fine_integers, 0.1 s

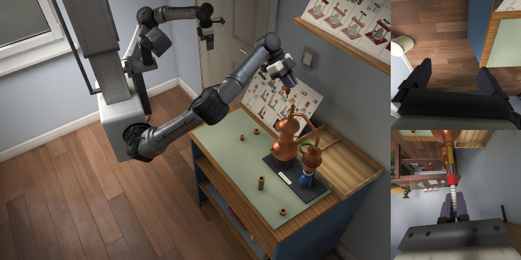R 647 -308 1336, 33 -62 -71, 88 48 0, 8. L 517 326 1190, 0 0 -100, 0 -100 0, 94. Base. Camera 78 -1116 2115, 15 67 -73, 95 -30 -8
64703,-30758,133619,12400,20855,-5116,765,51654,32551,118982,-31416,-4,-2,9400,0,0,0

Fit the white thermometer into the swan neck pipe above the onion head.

65664,-33137,133680,12359,20812,-5134,31,51646,32547,118981,-31418,-4,4,9400,-3,-19,-1
